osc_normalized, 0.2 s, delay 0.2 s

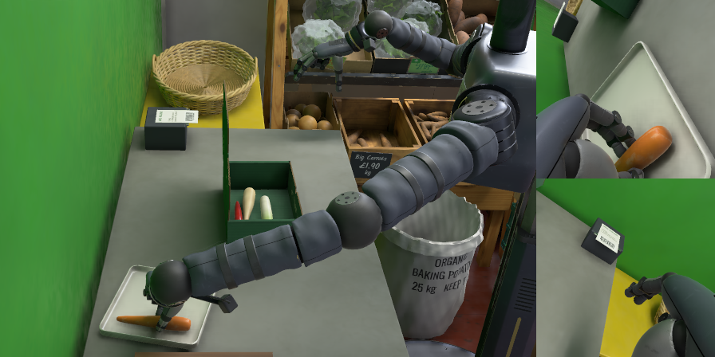R 490 -302 182, 20 4 -98, 96 20 21, 96, tips 15 -12 123, 23 106 124, 6 107 126, -10 40 66, -21 39 60. L 581 534 21, 30 3 -95, -22 98 -4, 16, tips 15 -29 124, 23 -60 125, 6 -59 125, -10 -43 56, -22 -42 50. Base. Camera 150 1449 954, 22 -82 -52, -96 -29 5

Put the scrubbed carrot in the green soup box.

[0.000, 0.000, 0.000, 0.000, 0.000, 0.000, -1.00, 0.000, 0.000, 0.000, 0.000, 0.000, 0.000, 0.000, 0.000, 0.000, 0.000, 0.000, 0.000, 0.000, 0.000, 0.000, -0.001, -0.003, 0.208, 0.000, 0.000, 0.000, 0.98, 0.000, 0.000, 0.000, 0.000, 0.000, 0.000, 0.000, 0.000, 0.000, 0.000, 0.000, 0.000, 0.000, 0.000, 0.000, 0.000, 0.000, 0.000]
